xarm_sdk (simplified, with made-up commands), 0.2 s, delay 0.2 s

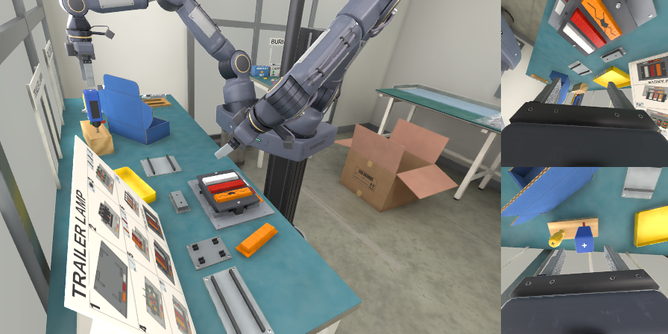R 581 -373 263, 0 0 -100, 16 99 0, 75. L 446 189 210, 3 -68 -73, 92 30 -24, 90. Base. Camera 912 661 525, -66 -56 -50, -68 72 10
right.set_servo_cartesian([580.5, -373.1, 262.7, 179.9, 0.2, 170.6])
right.set_gripper_position(580)
left.set_servo_cartesian([445.7, 188.6, 210.2, -161.8, 39.9, 119.9])
left.set_gripper_position(695)
base.move(0.0, 0.0, 0.0)

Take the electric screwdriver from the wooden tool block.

right.set_servo_cartesian([580.6, -372.9, 262.9, 179.9, 0.2, 170.6])
left.set_servo_cartesian([445.6, 212.3, 187.2, -165.8, 49.5, 102.5])
base.move(0.1, -0.2, 0.0)
